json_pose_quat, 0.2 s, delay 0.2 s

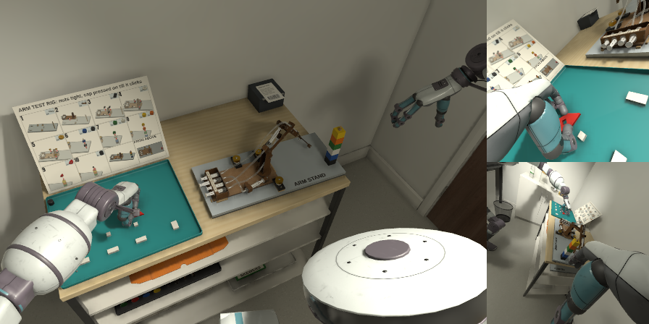R 805 -449 222, 0 1 -100, 9 100 1, 119, tips 21 -14 152, 30 130 154, 6 130 155. L 660 497 6, 0 1 -100, -99 17 0, 12, tips 24 -34 133, 26 -79 135, 9 -54 85. Base. Camera -36 240 1015, 66 -9 -75, -10 -99 4
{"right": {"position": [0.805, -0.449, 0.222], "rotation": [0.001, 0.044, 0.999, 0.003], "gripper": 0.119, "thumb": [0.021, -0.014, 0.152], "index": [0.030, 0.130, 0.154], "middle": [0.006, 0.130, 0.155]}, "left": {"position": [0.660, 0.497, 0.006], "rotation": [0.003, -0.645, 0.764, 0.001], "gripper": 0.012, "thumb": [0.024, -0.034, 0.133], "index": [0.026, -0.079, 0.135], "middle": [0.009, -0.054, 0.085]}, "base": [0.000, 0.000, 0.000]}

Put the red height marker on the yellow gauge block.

{"left": {"position": [0.661, 0.497, 0.026], "gripper": 0.000, "thumb": [0.025, -0.043, 0.130], "index": [0.028, -0.070, 0.131], "middle": [0.009, -0.055, 0.082]}}
